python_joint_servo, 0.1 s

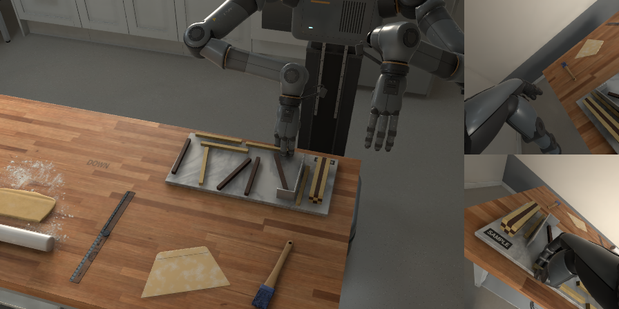R joints 44 52 -69 127 25 -83 85, 492 -65 949, -5 1 -100, 100 -1 -5, 6, tips 16 36 123, 25 59 125, 6 59 125, -13 40 61. L joints 52 49 -31 115 47 -98 53, 605 155 1171, 0 0 -100, -100 0 0, 96, tips 17 13 122, 29 -106 123, 6 -107 125, -18 -107 121. Torso joints 718. Base. Camera 1592 79 1979, -69 -20 -69, -27 96 -2
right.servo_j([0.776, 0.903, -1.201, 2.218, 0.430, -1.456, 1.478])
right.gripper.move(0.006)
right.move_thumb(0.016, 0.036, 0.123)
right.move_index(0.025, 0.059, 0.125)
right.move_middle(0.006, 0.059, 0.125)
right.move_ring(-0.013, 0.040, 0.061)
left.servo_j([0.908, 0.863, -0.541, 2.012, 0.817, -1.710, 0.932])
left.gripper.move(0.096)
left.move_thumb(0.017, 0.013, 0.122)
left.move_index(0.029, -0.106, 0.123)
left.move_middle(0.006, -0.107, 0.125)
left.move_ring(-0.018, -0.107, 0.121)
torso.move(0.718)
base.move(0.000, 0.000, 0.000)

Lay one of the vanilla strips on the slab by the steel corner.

right.servo_j([0.788, 0.908, -1.182, 2.236, 0.457, -1.478, 1.472])
right.gripper.move(0.000)
right.move_thumb(0.017, 0.043, 0.121)
right.move_index(0.025, 0.055, 0.124)
right.move_middle(0.006, 0.056, 0.124)
right.move_ring(-0.013, 0.041, 0.060)
left.servo_j([0.908, 0.863, -0.540, 2.013, 0.817, -1.710, 0.932])
